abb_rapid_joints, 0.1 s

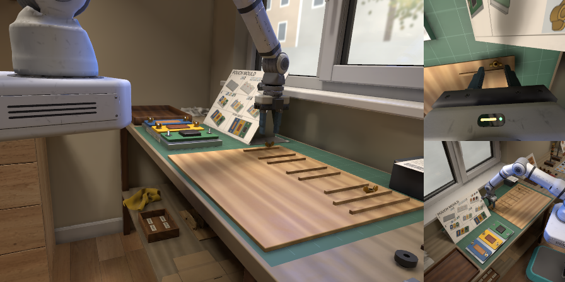R joints 2 63 75 0 41 -74, 706 -26 69, 0 0 -100, 95 -31 0, 46. Torso joints 610. Base. Camera -95 -633 270, 64 73 -24, 76 -65 5
MoveAbsJ [2.2,63.3,75.3,-0.2,41.5,-73.8], vmax, fine, tool0;
g_MoveTo 45.6;
Set_torso [609.6];
Set_base [0.0,0.0,0.0];

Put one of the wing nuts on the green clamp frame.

MoveAbsJ [2.4,64.6,74.5,-0.2,41.2,-74.0], vmax, fine, tool0;
